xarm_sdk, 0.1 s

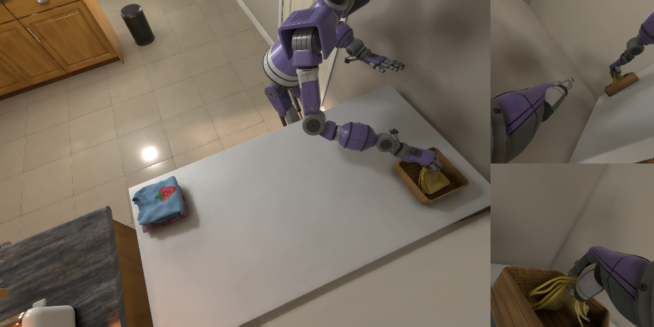R 671 -234 885, 66 11 -75, 75 -3 66, 5, tips 15 39 123, 23 59 126, 4 59 127, -12 52 122. L 346 182 876, 69 -26 -67, -63 24 -74, 29, tips 55 -104 74, 27 -144 97, 4 -153 102, -17 -145 97. Base. Camera 339 -979 1833, -32 35 -88, 84 53 -9
right.set_servo_cartesian([670.8, -233.8, 884.9, 138.7, -5.9, 92.6])
right.set_gripper_position(43)
right.move_thumb(14.7, 39.3, 123.4)
right.move_index(22.5, 58.7, 126.0)
right.move_middle(4.3, 59.5, 126.6)
right.move_ring(-12.2, 51.7, 122.0)
left.set_servo_cartesian([345.7, 181.8, 876.4, -132.2, 0.2, -110.7])
left.set_gripper_position(261)
left.move_thumb(55.2, -104.0, 74.3)
left.move_index(26.7, -143.7, 96.9)
left.move_middle(3.8, -153.2, 102.1)
left.move_ring(-17.3, -145.0, 97.0)
base.move(0.0, 0.0, 0.0)

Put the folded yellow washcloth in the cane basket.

right.set_servo_cartesian([669.8, -232.8, 883.8, 139.1, -6.4, 91.1])
right.set_gripper_position(0)
right.move_thumb(18.6, 64.9, 111.5)
right.move_index(20.1, 40.5, 118.4)
right.move_middle(4.4, 48.6, 121.5)
right.move_ring(-12.1, 51.4, 121.9)
left.set_gripper_position(259)
left.move_thumb(55.1, -104.0, 74.2)
left.move_index(27.0, -143.2, 97.3)
left.move_middle(4.4, -152.2, 102.9)
left.move_ring(-17.8, -144.3, 97.8)
base.move(-0.1, 0.1, 0.0)
